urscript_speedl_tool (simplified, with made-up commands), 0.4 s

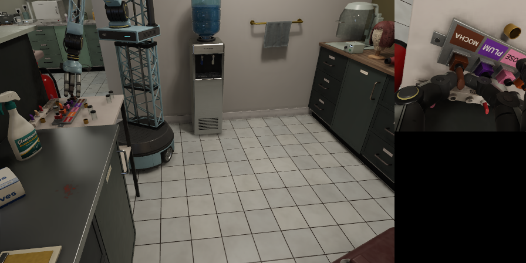R -749 546 1455, -21 95 -24, 47 -12 -87, 5, tips 0 -15 175, 30 94 176, 0 13 177, -30 95 176. Base. Camera 1486, -1 50 87, 100 2 0

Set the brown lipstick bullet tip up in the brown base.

speedl(in_tool([0.010, -0.004, 0.036, 0.00, 0.00, 0.00]), a=5)
rq_move(255)
set_thumb([0.000, 0.000, 0.000])
set_index([0.000, 0.000, 0.000])
set_middle([0.000, 0.000, 0.000])
set_ring([0.000, 0.000, 0.000])
set_base([0.000, 0.000, 0.000])
